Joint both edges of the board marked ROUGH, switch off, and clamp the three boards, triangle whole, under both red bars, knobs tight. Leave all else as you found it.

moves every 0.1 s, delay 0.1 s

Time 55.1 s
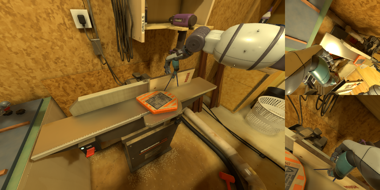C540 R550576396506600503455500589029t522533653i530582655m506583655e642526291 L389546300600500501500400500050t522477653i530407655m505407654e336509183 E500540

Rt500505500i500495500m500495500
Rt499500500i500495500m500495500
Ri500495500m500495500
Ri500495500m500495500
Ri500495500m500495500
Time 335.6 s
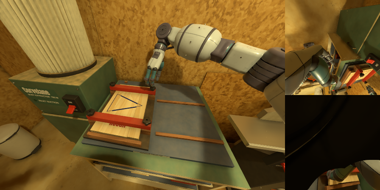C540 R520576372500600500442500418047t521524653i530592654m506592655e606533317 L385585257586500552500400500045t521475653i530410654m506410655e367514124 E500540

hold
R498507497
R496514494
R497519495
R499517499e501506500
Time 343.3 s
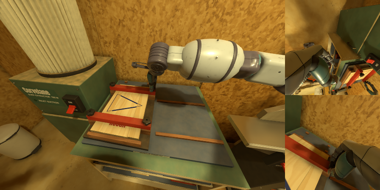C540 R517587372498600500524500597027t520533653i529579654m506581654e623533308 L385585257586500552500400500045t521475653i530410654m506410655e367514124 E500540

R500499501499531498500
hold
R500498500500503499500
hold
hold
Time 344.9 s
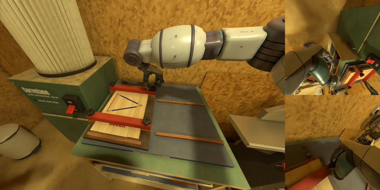C540 R517586373500600500590500543026t520533653i530578654m506582654e597514318 L385585257586500552500400500045t521475653i530410654m506410655e367514124 E500540

Rt502508498i500495498m500497499
Rt500499500i500501500m500501500
hold
Rt500499500m500501500
Ri500501500
Rt500497500i500503500m500502500
R500500499500501500500t501494500i500509500m500507500
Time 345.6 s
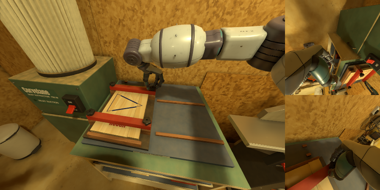C540 R517586373500600500590500543031t519531653i530581655m505584654e597514318 L385585257586500552500400500045t521475653i530410654m506410655e367514124 E500540

Rt501493501i500511500m501510500
R500501500500500500500t502495500i500508500m500506500
Rt501498500
Rm500499500
hold
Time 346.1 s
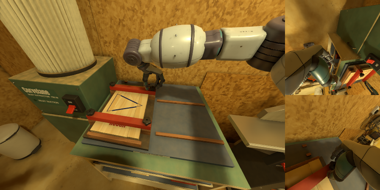C540 R517586373500600500591500542048t521524653i530592655m506593655e596514319 L385585257586500552500400500045t521475653i530410654m506410655e367514124 E500540

hold
R500500500500496500500
R500500500500477500500
R499500500500456500500e535491483
R499499498500443500500
R499499497500440501500e555499471
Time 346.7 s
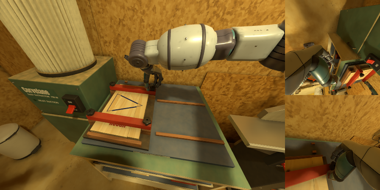C540 R517586372501600499560500580047t521524653i530592655m506592655e607512313 L385585257586500552500400500045t521475653i530410654m506410655e367514124 E500540

R500499497500440501500
R501500498500442502500e553511468
R501500498501447502500e545508470
R501499498501452502500e535503474
R500499498500456502500
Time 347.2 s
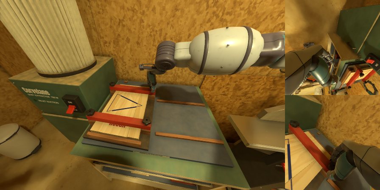C540 R516587371502600500477500597047t521524653i530592655m506592655e626515302 L385585257586500552500400500045t521475653i530410654m506410655e367514124 E500540

R501499499499460502500e518506486
R501500500499464502500
R502500500500465502500
R501499500500465502500
R501500500499466501500e501532505
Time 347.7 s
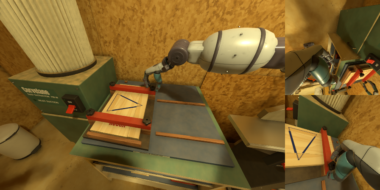C540 R517586370501600501422500562047t521524653i530592655m506592655e635517296 L385585257586500552500400500045t521475653i530410654m506410655e367514124 E500540

R501500500499466501500
R501501500499464501500
R502500500499461500500
R501500500499458500500e477519520
R501500500499453500500
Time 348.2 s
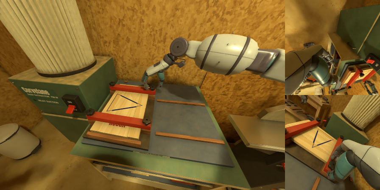C540 R518586370500600501400500498047t521524653i530592655m506592655e630533303 L385585257586500552500400500045t521475653i530410654m506410655e367514124 E500540

R501500501499446500500e458512530
R501501502499441499500
R500500502499440499500e440501535
R500500502499450498500
R499498501499472498500
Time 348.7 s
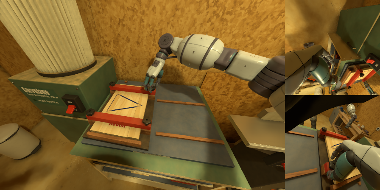C540 R519587371498600501437499422047t521524653i530592655m506592655e612538314 L385585257586500552500400500045t521475653i530410654m506410655e367514124 E500540

R500499500499490498500
hold
hold
Rt501501500i500499500m500499500
Rt501504500i500495500m500495500
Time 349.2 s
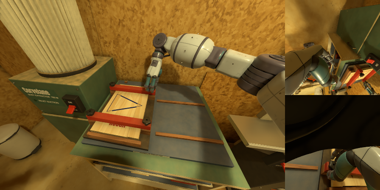C540 R519586371500600500450500413047t521524653i530592655m506592655e604537318 L385585257586500552500400500045t521475653i530410654m506410655e367514124 E500540

hold
Rt500504500i500495500m500495500
Rt500503500i500495500m500495500
Rt500503500i500495500m500495500
Rt500503500i500495500m500495500
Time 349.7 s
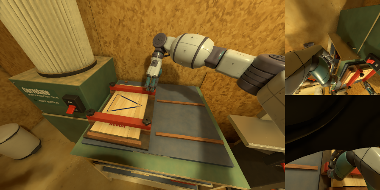C540 R519586371500600500450500413036t522529653i530585655m506585655e604537318 L385585257586500552500400500045t521475653i530410654m506410655e367514124 E500540

Rt500503500i500498500m500500499
Rt500504501i500501500m500501500
Rt500504500i500501500
R500501500i500496499m500498499
Rt501513496i499488497m500494498
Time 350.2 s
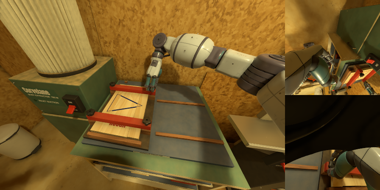C540 R519586371500600500450500413030t522533653i530583655m506584654e604537318 L385585257586500552500400500045t521475653i530410654m506410655e367514124 E500540

Rt502521493i499482495m500491497
R500500500t502523493m500491497
Rt502523493i500483495
hold
Rt502523493m501492498
Rt502524493i499483495
hold
Rt502526492i499482494m500491497
hold
Rt502527491i499481494
R500500500500507500500t502528491m501490497
R499500500500520500500t502529491i499480494e519499491
R499500500500532500500t503532489i500478493m501489496
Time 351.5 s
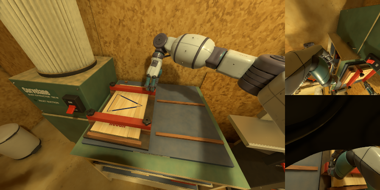C540 R519587371500600500445500417027t521534653i530580654m506582654e605538318 L385585257586500552500400500045t521475653i530410654m506410655e367514124 E500540

R499500500501537500500t504533488e536498481
R499500500501532501500i499479492
R499500500500518501500
R499500501
R499500501500501501500
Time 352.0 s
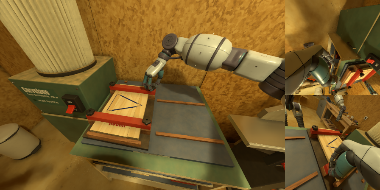C540 R518586370500600499414500449026t519534653i530579654m506582654e618536311 L385584257586500552500400500045t521475653i530410654m506410655e367514124 E500540

hold
R499500501
R499500501501502500500t507533489
R498500501501514500500
R498500501500527500500e522493485
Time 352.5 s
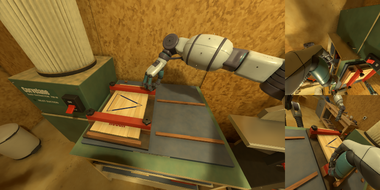C540 R518586370500600500411500455027t521534653i530579654m506582654e620537310 L385585257586500552500400500045t521475653i530410654m506410655e367514124 E500540

R498500500500536500500
R498500501500536500500
R498500501501525501500
Rt509534488i499480493
R499499502501503501500e505496496
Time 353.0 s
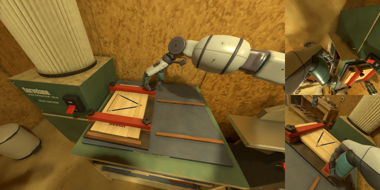C540 R518586370501600500400501498026t516534653i531578654m506582654e629534304 L385585257586500552500400500045t521475653i530410654m506410655e367514125 E500540

hold
Rt513534488
hold
R499500502500508500500
R498500502500522500500
R498499502500534500500t514534488e516481485
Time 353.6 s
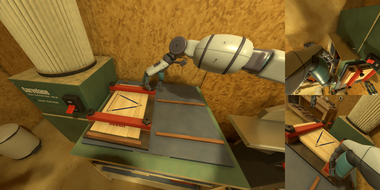C540 R518586370500600500400500502026t517534653i532578654m506582654e630532302 L385585257586500552500400500045t521475653i530410654m506410655e367514124 E500540

R498499502501531501500
Rt521535488i497484494m500487495
R499499505501507501500
Rt526536488
Rt527536487
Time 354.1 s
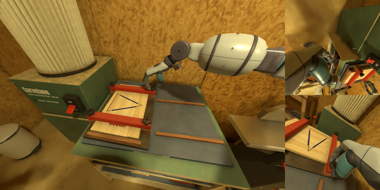C540 R517586369500600499406500535025t509534652i532574653m506583654e635527298 L385585257586500552500400500045t521475653i530410654m506410655e367514124 E500540

Rt517526493i497490496m500490497
Rt493506498i500498499m500497499
R502498506t483489502i501503501m501502501
Rt485489502i501504501m501503501
Rt487492501i501504501
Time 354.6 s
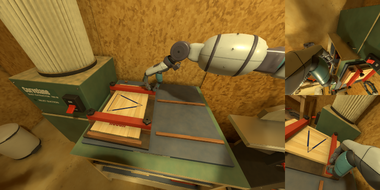C540 R517586369499600500407499537018t529538652i531572653m506582654e635527298 L385585257586500552500400500045t521475653i530410654m506410655e367514124 E500540

Rt490497500m500502500
Rt488499498i501503500m500504500
Rt493496498i499510500m500507500
Rt498493499i498516501m500510500
Rt506494500m500507500
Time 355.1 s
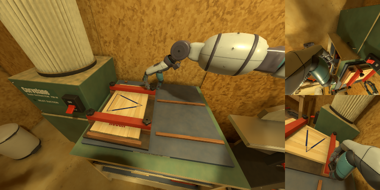C540 R517586370499600500407499538036t511528652i533580654m506588655e635527298 L385585257586500552500400500045t521475653i530410654m506410655e367514124 E500540

Rt508498501i498506501m500502500
Rt507501501i499500500
Rm500497500
Rt503501501
R500499500t502500500
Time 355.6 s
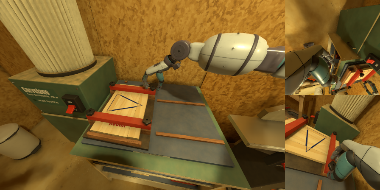C540 R517586370499600500407499537048t520524653i530592655m506592655e635527298 L385585257586500552500400500045t521475653i530410654m506410655e367514124 E500540

R500494500t501500500
R500487499
R500476494500498499500e499488499
R498472485500497499500e503484495
R494478465500494500500e509489490
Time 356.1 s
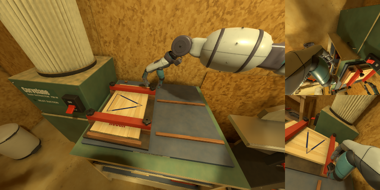C540 R517580369500600500407500536047t521524653i530592655m506591655e635525297 L385585257586500552500400500045t521475653i530410654m506410655e367514124 E500540

R492491446500493500500e514495486
R491497436500492500500e516497484
R490499436500492500500e514496485
R490501440499492500500e511498488
R491501447499493500500e508499491
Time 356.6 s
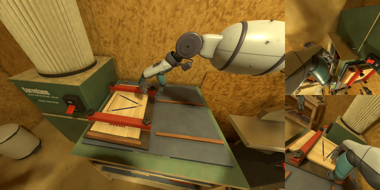C540 R513575339500600501403500523047t521524653i530592655m506591655e642521290 L385585257586500552500400500045t521475653i530410654m506410655e367514124 E500540

R492500451499493500500e508501492
R493500452499493500500e506498493
R493501452498493500500e504499495
R492500455499493500500e504497496
R494501465499495500500
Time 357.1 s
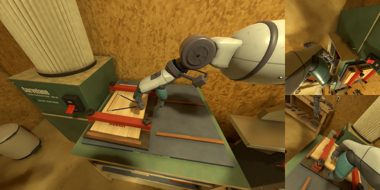C540 R510575317500600500401500513047t521524653i530592655m506591655e645520287 L385585257586500552500400500045t521475653i530410654m506410655e367514124 E500540

R496500477499497500500
R498501489
hold
R500500500
hold
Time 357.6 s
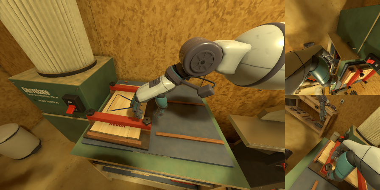C540 R508576309500600500400500509047t521524653i530592655m506591655e645520286 L385585257586500552500400500045t521475653i530410654m506410655e367514124 E500540

hold
R498505500
R495512499
R494517498
R496517499
R499517500e499505502
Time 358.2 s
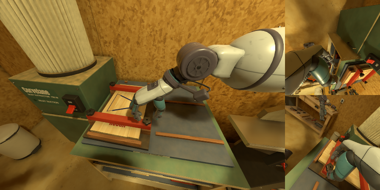C540 R507579308500600499400500509047t521524653i530592655m506591655e644521288 L385585257586500552500400500045t521475653i530410654m506410655e367514124 E500540

R500517500e500505501
R500513500
hold
hold
hold
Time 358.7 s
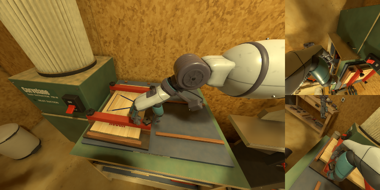C540 R506586308500600500400500509047t521524653i530592655m506591655e644524289 L385585257586500552500400500045t521475653i530410654m506410655e367514124 E500540

Rt500502500i500498500m500498500
Rt500505500i500495500m500495500
Ri500495500m500495500
Rt500505500i500495500m499495500
Rt500504500i500495500m499495500
Rt500504500i500495500m500495500
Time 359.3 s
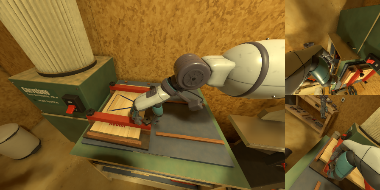C540 R506586308500600500400500509037t521529653i530586655m506586655e644524289 L385585257586500552500400500045t521475653i530410654m506410655e367514124 E500540

Rt500499500i500495500m500494500
Ri500495500m500494500
Ri500495500m500499500
Ri500497500
Rt501516497i500492498m500495498
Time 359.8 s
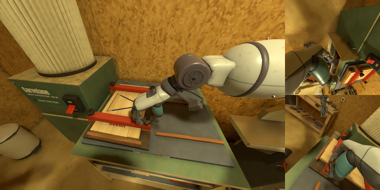C540 R506586308500600500400500509031t521528653i530579655m505580655e644524289 L385585257586500552500400500045t521475653i530410654m506410655e367514124 E500540

Rt502528493i499486495m501490496
Ri499485495
Rt502526493i499484494m501489496
Rt502525493
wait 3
R500500501500512500500
R499500502500524500500
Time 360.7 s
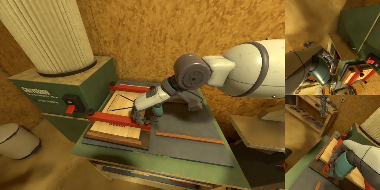C540 R506586308500600500400500509027t522531653i530578654m506579655e644524289 L385585257586500552500400500045t521475653i530410654m506410655e367514124 E500540

R499500502501531501500
R499500503501530501500t506529492i499484495m500487496e497493501
R500499504501520501500t509533490i499483494m500485495
Rt512536488i499482493m500483493
Rt514536488m500483493
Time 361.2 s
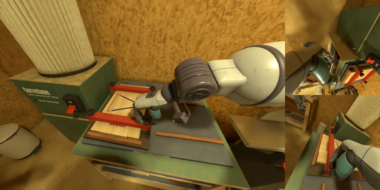C540 R506587308500600500412500548026t514531653i530574654m506581655e644521289 L385585257586500552500400500045t521475653i530410654m506410655e367514125 E500540

hold
Rt515536488
R500500503500510500500e497508505 Le500500501
R500500504500526499500e491522514
R499499505500529500500t516536488e487527517
R500499505500518500500
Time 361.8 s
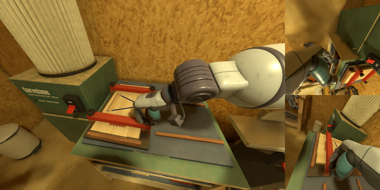C540 R506586308500600499420501560025t515532653i531574654m505581655e643525291 L385585257586500552500400500045t521475653i530410654m506410655e367514125 E500540

hold
Rt518537488i498484494m501484494
R501499504501502500500
hold
hold
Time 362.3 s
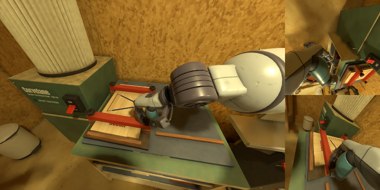C540 R505586309500600499429501570026t515531653i531574654m505580655e641529293 L385585257586500552500400500045t521475653i530410654m506410655e367514124 E500540

Rt517536488m501485494
Rt509518496i499492497m500493497
Rt499500500i500501500m500499500
Rm500501500
Rt500500499i500501500
Rt500501500i500501500m500502500
Rt500500499i500501500m500502500
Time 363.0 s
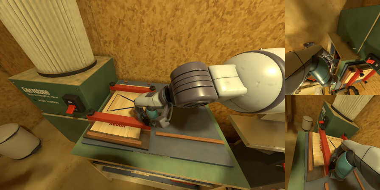C540 R506586309500600500430500571030t516528653i531576654m505581655e641528293 L385585257586500552500400500045t521475653i530410654m506410655e367514124 E500540

Rt501498500i500506500m500505500
Rt503496500i499513500m500508500
Rt505493500i498517500m500510499
Rt504492500i499514500m500510499
Rt502496500
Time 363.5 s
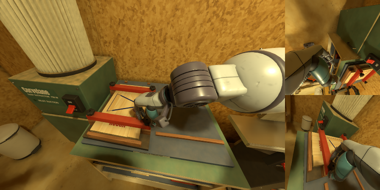C540 R506586309500600500430500572045t519524653i531588654m505589655e641528293 L385585257586500552500400500045t521475653i530410654m506410655e367514124 E500540

Rt501499500
hold
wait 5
R500498500500499500500
R500494500500498500500
R501486500500496500500
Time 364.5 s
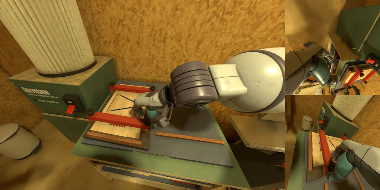C540 R506585309500600500430500571056t521520653i530596654m505596654e641528293 L385585257586500552500400500045t521475653i530410654m506410655e367514124 E500540

R503477500500494500500
R510469501500494500500
R519463501500494500500
R532464502500496500500e529487463
R543468503e534493454
